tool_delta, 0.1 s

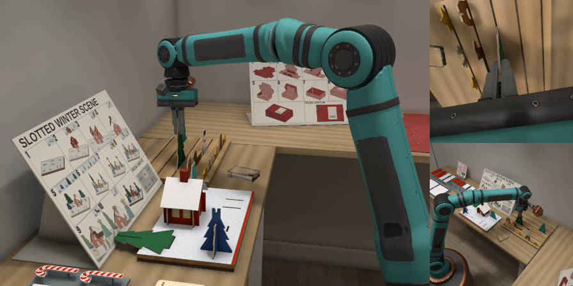R -106 424 1323, 2 100 -6, -98 3 19, 3. Base. Camera 548, 0 33 94, 100 0 0

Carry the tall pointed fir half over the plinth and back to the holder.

R500495503497500500497 B500500500
